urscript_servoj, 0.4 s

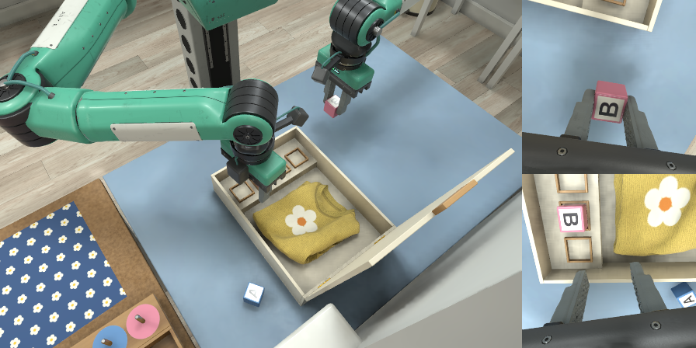R joints 83 50 -75 101 -93 100 129, 594 -283 883, 0 0 -100, 98 19 0, 46. L joints 100 17 -97 102 98 -84 -2, 518 -16 882, 0 0 -100, -100 -8 0, 31. Torso joints 499. Camera 882 -466 1474, -43 30 -85, 56 83 1
servoj([1.4493, 0.8813, -1.3164, 1.7570, -1.6147, 1.7399, 2.2454]) # right
rq_move(148) # right
servoj([1.7445, 0.3004, -1.6849, 1.7772, 1.7147, -1.4748, -0.0290]) # left
rq_move(183) # left
set_torso([0.499])

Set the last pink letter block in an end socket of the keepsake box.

servoj([1.4560, 0.8778, -1.3178, 1.5947, -1.6417, 1.7257, 1.9348]) # right
servoj([1.7289, 0.1579, -1.6724, 1.6312, 1.7134, -1.4818, -0.0600]) # left
rq_move(194) # left
